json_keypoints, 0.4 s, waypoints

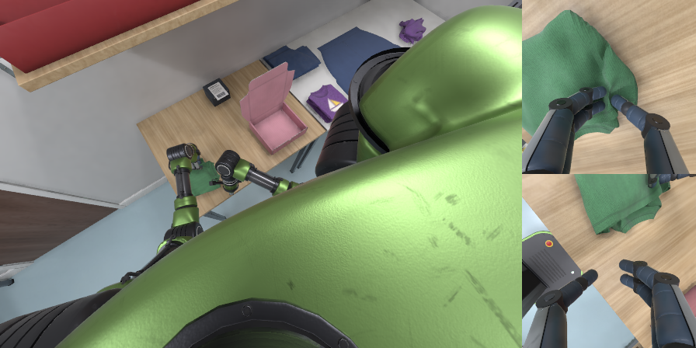R 350 -32 883, 34 1 -94, 86 -41 31, 30, tips 0 -25 145, 12 23 147, -12 23 147. L 549 54 822, -9 5 -99, 87 -49 -11, 7, tips 0 12 145, 12 -12 147, -12 -12 147. Base. Camera 76 -29 1700, 26 -18 -95, -56 -83 0
{"right": {"points": [309.2, -33.1, 995.7, 328.2, -21.9, 875.1, 371.4, -42.5, 890.5], "thumb": [0.0, -24.6, 145.4], "index": [11.5, 22.6, 147.0], "middle": [-11.5, 23.0, 146.6]}, "left": {"points": [560.1, 47.4, 941.5, 560.7, 47.5, 820.7, 537.5, 60.5, 823.6], "thumb": [0.0, 11.8, 145.5], "index": [11.5, -12.0, 146.7], "middle": [-11.5, -12.1, 146.7]}, "base": [0.0, 0.0, 0.000]}

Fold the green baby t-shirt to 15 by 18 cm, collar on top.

{"right": {"points": [309.2, -33.1, 995.7, 328.1, -21.9, 875.1, 371.6, -42.6, 890.6], "thumb": [0.0, -24.4, 145.3], "index": [11.5, 22.5, 147.1], "middle": [-11.5, 22.9, 147.1]}, "left": {"points": [554.8, 49.6, 941.2, 552.7, 51.2, 820.8, 534.9, 61.2, 822.9], "thumb": [0.0, 3.9, 145.7], "index": [11.5, -4.1, 146.9], "middle": [-11.5, -4.3, 146.9]}}
